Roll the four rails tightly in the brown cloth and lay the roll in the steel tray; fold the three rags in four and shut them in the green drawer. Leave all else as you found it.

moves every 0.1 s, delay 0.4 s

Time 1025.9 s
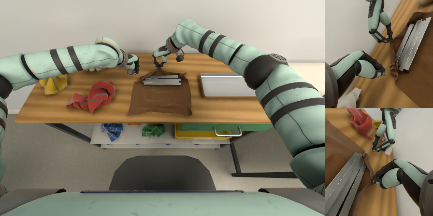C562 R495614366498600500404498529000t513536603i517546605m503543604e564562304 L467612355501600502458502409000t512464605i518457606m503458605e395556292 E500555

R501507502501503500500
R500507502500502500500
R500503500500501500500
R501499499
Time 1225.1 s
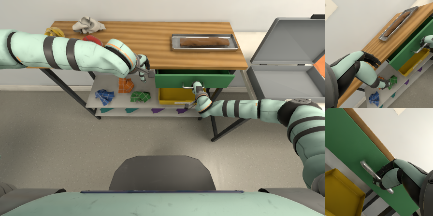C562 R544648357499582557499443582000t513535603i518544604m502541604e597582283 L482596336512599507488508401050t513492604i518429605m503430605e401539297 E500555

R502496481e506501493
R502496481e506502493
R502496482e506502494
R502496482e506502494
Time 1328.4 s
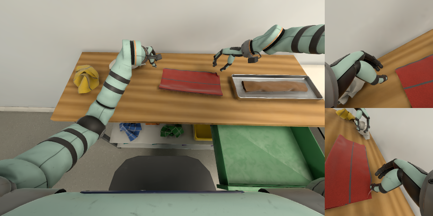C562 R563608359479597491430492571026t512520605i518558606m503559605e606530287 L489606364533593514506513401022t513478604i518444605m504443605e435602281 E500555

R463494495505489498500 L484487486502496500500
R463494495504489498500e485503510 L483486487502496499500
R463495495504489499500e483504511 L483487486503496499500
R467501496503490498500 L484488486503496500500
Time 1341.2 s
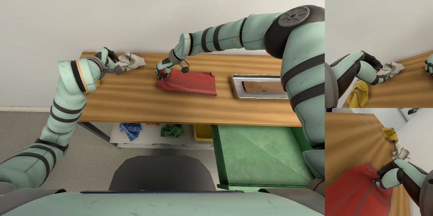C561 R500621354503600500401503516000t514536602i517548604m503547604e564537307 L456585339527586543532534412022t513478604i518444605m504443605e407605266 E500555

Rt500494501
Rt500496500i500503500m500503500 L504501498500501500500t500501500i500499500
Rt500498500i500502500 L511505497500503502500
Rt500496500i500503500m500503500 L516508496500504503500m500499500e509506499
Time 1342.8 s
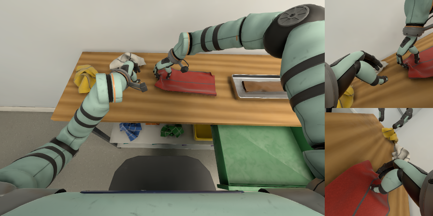C562 R499619354503600500401503516029t512519604i518561605m503560605e563536307 L476599336524590536512535407028t512481604i518440605m504440605e416610265 E500555

R497490500 L521515497500506503500
R498491500 L517511497500505502500
L508505498
R500498499 L502500499500501500500
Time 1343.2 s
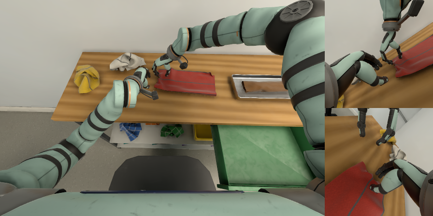C561 R498616355503600500401503516029t512519604i518561605m503560605e562535307 L484605335522591535503535406031t512482604i518438605m504438605e420612264 E500555

hold
hold
R497497502500500498500 L502503504498500501500
R495494505499500496500 L504507508496499502500i500499500
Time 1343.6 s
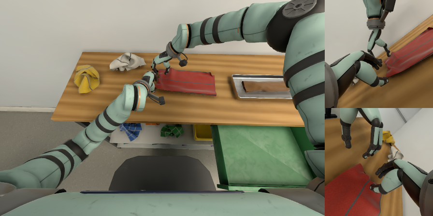C561 R497613356503600500401503516029t512519604i518561605m503560605e561533307 L490610334522592533497535406034t512484604i518437605m504437605e423613264 E500555

R494494507499500495500 L504508510496499503500
R494494507500500495500 L504509510497499503500t501501500m500499500
R494494506500500495500 L504509510497499503500
R494494505500500495500 L504508509497499503500
R496495503 L503507506
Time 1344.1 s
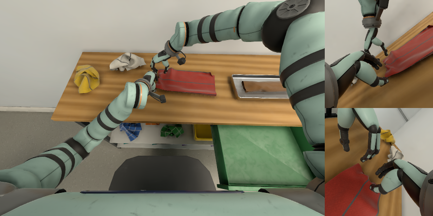C561 R496612357506600499401506516029t512519604i518561605m503560605e558533307 L491612336520593531497532405034t512484604i518437605m504437605e424612266 E500555

L501507502
R501498498500500500500 L500508501500500500500
L501507500t500497500i500502500m500503500e504504496
L501504500i500501500m500501500e504503497
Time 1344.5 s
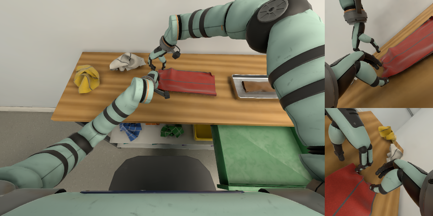C561 R493610361514599498402514515029t512519604i518561605m503560605e549534306 L493617341515595526497527404036t513485604i518437605m504436605e428610270 E500555

Lt500493499i500504499m500502499e502501499
L500499499t500497500i500504500m500504500
L500500498t500494500i500507500m500508500
Lt500499501i500502501m500502501
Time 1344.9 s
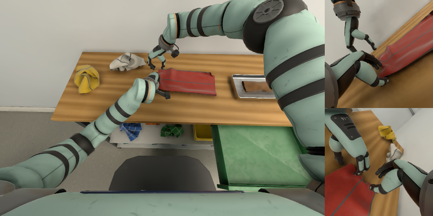C562 R493610361514599498402515515029t512519604i518561605m503560605e550533306 L493621342515596526497526404034t513484604i518437605m504438605e428611268 E500555

L500499499t500495499i500502499m500501499
Lt500489498i500506499m500503499
L501499499t501486496i499508498m500505498
L501499499
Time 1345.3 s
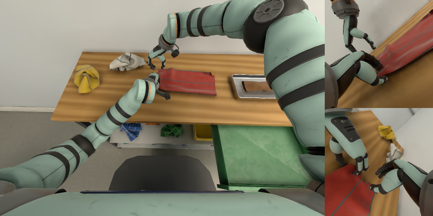C562 R493610361514599498402514515029t512519604i518561605m503560605e550533306 L493621342515596526497526404025t513479604i518442605m504441605e428612267 E500555

Lt501493498i500505499m500503499
L500498499m500502500
L500494499505500500500i500503499m500502500
L500490499509500500500t500497499m500502500
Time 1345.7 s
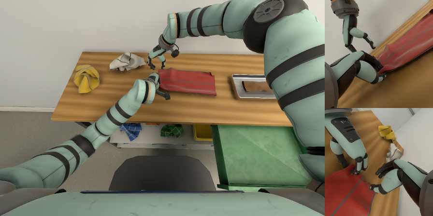C562 R493610361514599498402514515029t512519604i518561605m503560605e550533306 L493622342515596526497526404008t514468602i517449604m504446604e429612267 E500555

L500489498511500500500i500503499m500502500
L500489498512500500500m500502500
L500489499512500500500i500504499
L500489499512500500500t500497499
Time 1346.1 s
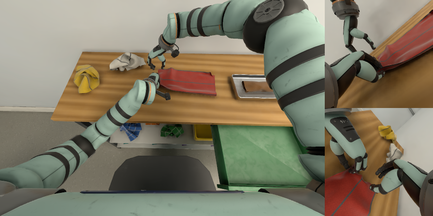C562 R493610361514599498402514515029t512519604i518561605m503560605e549533306 L493621342515595528497529404002t514464601i518451604m504448604e428612267 E500555

L500489499511500499500t500496499m500501500
L500489499511500499500i500504499m500502500
L500489499512500500500
L501489499512500500500i500505499e501504490
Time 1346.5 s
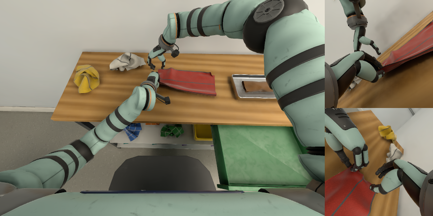C561 R493610361514599498402514515029t512519604i518561605m503560605e550533307 L493616343515588544497545411001t514464601i518451604m504450604e427614263 E500555

L501489499512500500500t500495499
L500490498511500500500i499505498m500502499
L500494499i499506498
L500497499502500500500t500494498
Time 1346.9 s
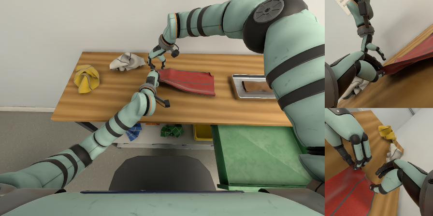C561 R493610361514599498402514515029t512519604i518561605m503560605e550533306 L493611343516578560498561421000t514464601i518451604m504451604e427616258 E500555

hold
hold
hold
Lm500502500
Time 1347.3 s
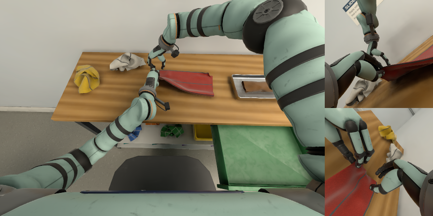C561 R493610361514599498402514515029t512519604i518561605m503560605e549534307 L493608343516570569498570429000t514464602i517451604m504452604e426617256 E500555

hold
Li500507498
Lm500502499
R500498498500499499500t500497500i500502500m500503500 L500498497
R499498495500499498500 L500497493m500502499
R498497492500498497500t500495500i500504500m500505500 L500496490t500493497
R498496492500498497500 L500496489
R498497492500498497500t500495500i500505500m500505500 L500496489
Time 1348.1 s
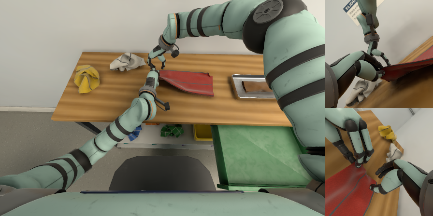C561 R493610361515599498402515515029t512519604i518561605m503560605e549534307 L493608343516570569498571429000t514464602i518452605m504453604e426617256 E500555

R498498492499497497500t500496500 L500497489
R498497492499497497500t500495500i500505500m500504500 L500497489
R498497493500498497500t500496500m500503500 L500496489
R498497492500498497500t500496500i500504500m500504500 L500496489
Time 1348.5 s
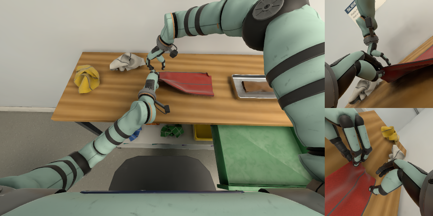C561 R493610358519598498403519513039t512514604i518565605m503566605e548532306 L493607339516570569498571429000t514464602i518452605m503453604e426618254 E500555

R498497492500498497500t500496500i500504500m500504500 L500496489i499507497
R499499492500498497500 L500497491
R500505490
R500509489 Lt500493498
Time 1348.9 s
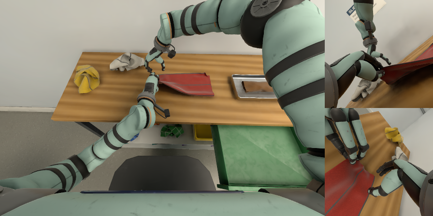C561 R492609355524597499403524508049t512508604i518570605m503570605e546529305 L493606334516570569498571429000t514464602i518452605m503453604e426619250 E500555

R501510490
R501509490
R501509489 L501498499m500502499
R501509489
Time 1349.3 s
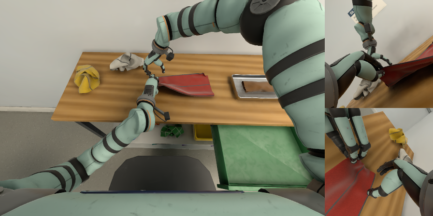C561 R491611352527596499404527506055t512506604i518573605m503573605e545528305 L492605332516570569498571429000t514464602i517452605m503453604e426619249 E500555

R501509490
R501507492
hold
hold
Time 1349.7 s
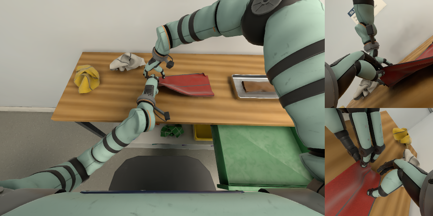C561 R492616348527596499404527506055t512506604i518573605m503573605e546528305 L493605332516570569498571429000t514463602i517451605m503453604e426619249 E500555

hold
R497500499500497500500i500499500m500499500 L501497497
R494501498500495500500t501501500i500498500m500498500 L501495495
R494501498500494500500 L501495495
R494501498500493500500m500499500 L501495495e504502497
